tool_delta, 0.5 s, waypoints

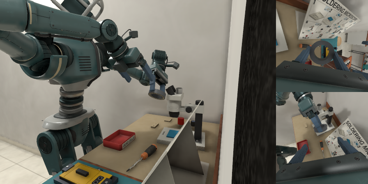R 3 62 622, 49 73 48, 78 -11 -62, 100. L 82 138 713, -11 76 -64, -57 -57 -59, 73. Base. Camera 418, 0 18 98, 100 2 0

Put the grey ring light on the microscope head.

R525500594498510504500 L500499500500500500490 B500500500
